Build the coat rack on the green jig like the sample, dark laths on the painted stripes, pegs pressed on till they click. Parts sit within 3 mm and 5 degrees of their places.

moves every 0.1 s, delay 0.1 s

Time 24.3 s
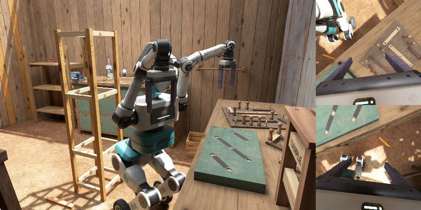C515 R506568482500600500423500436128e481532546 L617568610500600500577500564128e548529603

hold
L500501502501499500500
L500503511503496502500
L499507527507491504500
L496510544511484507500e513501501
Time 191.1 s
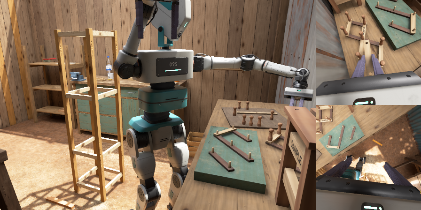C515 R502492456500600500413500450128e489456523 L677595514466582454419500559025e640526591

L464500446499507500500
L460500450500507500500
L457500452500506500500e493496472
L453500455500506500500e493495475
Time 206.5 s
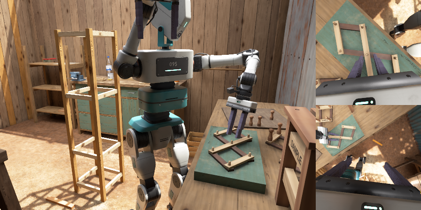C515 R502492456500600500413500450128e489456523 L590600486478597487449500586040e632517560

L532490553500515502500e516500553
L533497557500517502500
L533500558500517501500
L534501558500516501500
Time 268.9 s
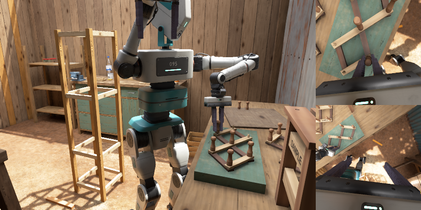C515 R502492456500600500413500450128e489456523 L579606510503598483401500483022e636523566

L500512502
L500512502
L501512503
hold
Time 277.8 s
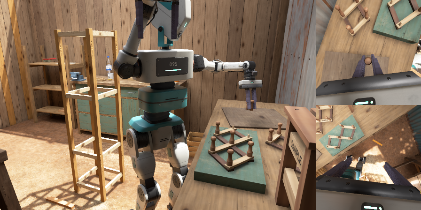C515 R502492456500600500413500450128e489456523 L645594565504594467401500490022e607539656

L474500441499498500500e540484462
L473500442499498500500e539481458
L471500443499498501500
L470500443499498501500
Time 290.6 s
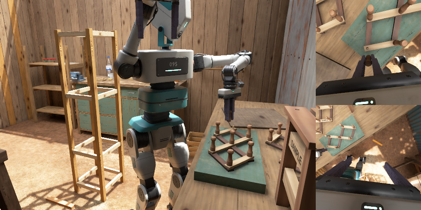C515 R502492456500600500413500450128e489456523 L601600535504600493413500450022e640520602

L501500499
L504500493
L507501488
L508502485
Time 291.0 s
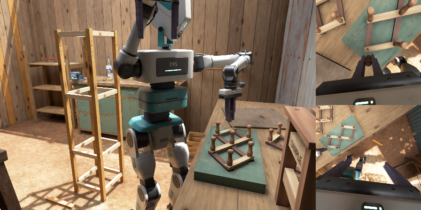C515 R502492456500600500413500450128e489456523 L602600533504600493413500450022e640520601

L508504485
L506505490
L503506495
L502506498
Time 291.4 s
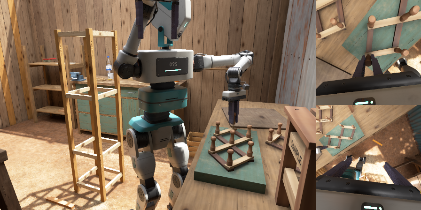C515 R502492456500600500413500450128e489456523 L605602528504600493413500450022e640520597

L501507499
L500508500
L500507500
L500504500
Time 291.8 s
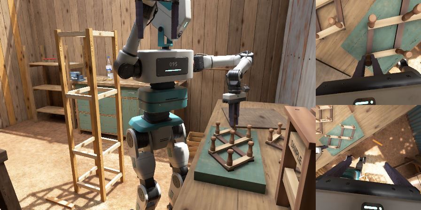C515 R502492456500600500413500450128e489456523 L605605528504600493413500450022e640521596

hold
hold
L500505500
L500509501
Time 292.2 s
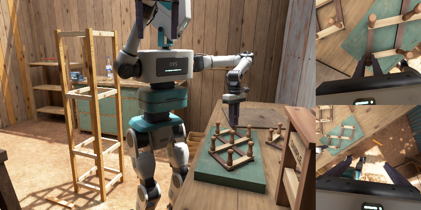C515 R502492456500600500413500450128e489456523 L605606528504600492413500450022e640521596

L499510501
L499511502
L499512502
L500510502
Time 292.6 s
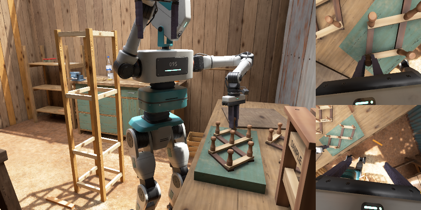C515 R502492456500600500413500450128e489456523 L605608528505600492413500450022e640522595

L500511502
hold
hold
hold
L499505503
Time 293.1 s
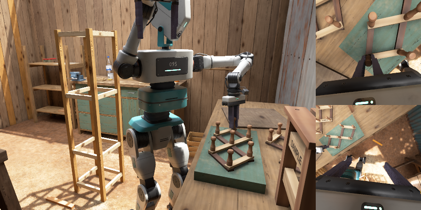C515 R502492456500600500413500450128e489456523 L605608528505600491413500450022e640523595

L499501503501500501518
L500500502
hold
hold
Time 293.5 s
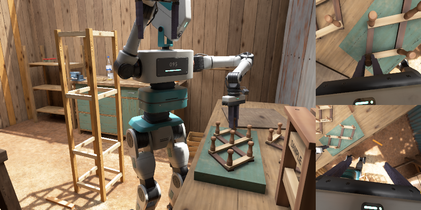C515 R502492456500600500413500450128e489457523 L605608528504600492413499450022e640523596

hold
L500500500
L500498500
L500486500e499492501
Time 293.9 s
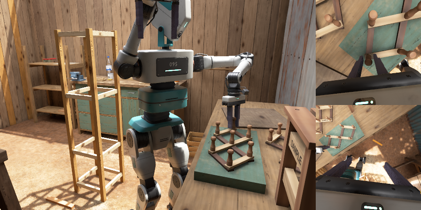C515 R502492456500600500413500450128e489456523 L605608528504600492413499450040e640523596

L500471499
L500458499
L499449501
L497443504
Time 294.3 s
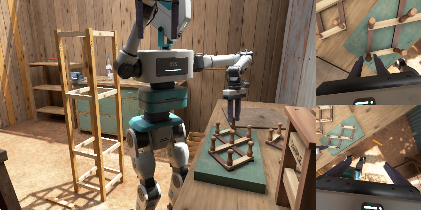C515 R502492456500600500413500450128e489456523 L605597528504600492414499450040e640519598

L495441508
L490449516e496483509
L485462524e495486511
L484476525501500500500
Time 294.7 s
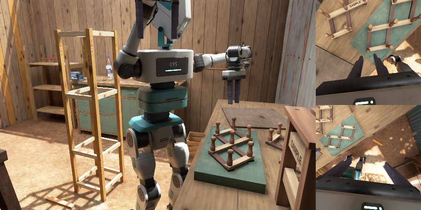C515 R502492456500600500413500450128e489456523 L603573532504600492413499450040e638512602

L486488522
L492496513
hold
L500500500
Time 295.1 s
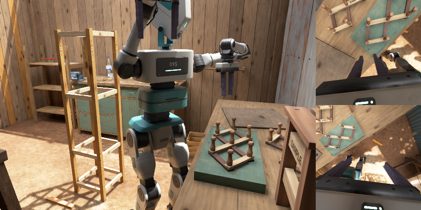C515 R502492456500600500413500450128e489456523 L597566541504600492413500450040e637510606

hold
hold
hold
hold
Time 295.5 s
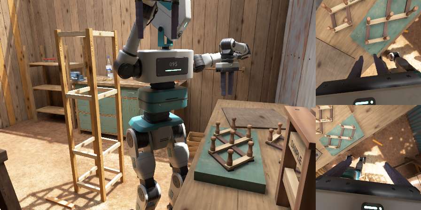C515 R502492456500600500413500450128e489456523 L597566541504600492413500450040e637510606

hold
hold
hold
hold
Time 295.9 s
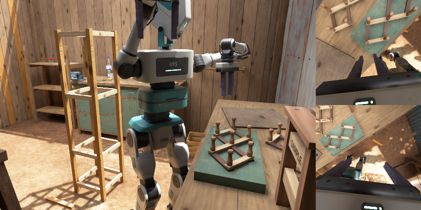C515 R502492456500600500413500450128e489456523 L597566541504600492413500450040e637510606

hold
hold
hold
hold
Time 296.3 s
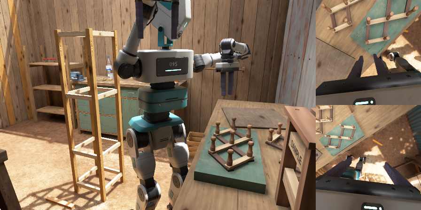C515 R502492456500600500413500450128e489456523 L597566541504600492413500450040e637510606

done
